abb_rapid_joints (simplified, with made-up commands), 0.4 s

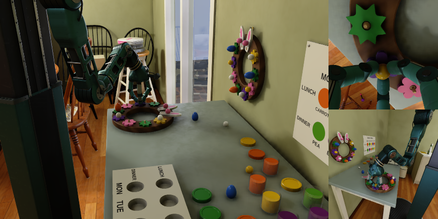R joints -89 9 110 -20 -84 -152, 126 391 53, 0 0 -100, -56 -83 0, 14, tips 0 -16 151, 13 7 151, -13 8 151. Torso joints 735. Base. Camera 713 -779 521, -35 86 -37, 93 36 -2
MoveAbsJ [-88.9,8.7,110.5,-20.3,-84.2,-151.7], v10, fine, tool0;
g_MoveTo 13.9;
Set_thumb [0.0,-15.8,151.0];
Set_index [12.6,7.3,151.4];
Set_middle [-13.4,7.7,151.1];
Set_torso [734.6];
Set_base [0.0,0.0,0.0];

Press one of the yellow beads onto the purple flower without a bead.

MoveAbsJ [-88.9,8.7,110.4,-20.4,-84.1,-151.6], v10, fine, tool0;
g_MoveTo 1.5;
Set_thumb [0.0,-16.8,151.0];
Set_index [13.7,7.3,151.5];
Set_middle [-14.4,7.7,151.1];
Set_base [-0.1,0.0,0.0];
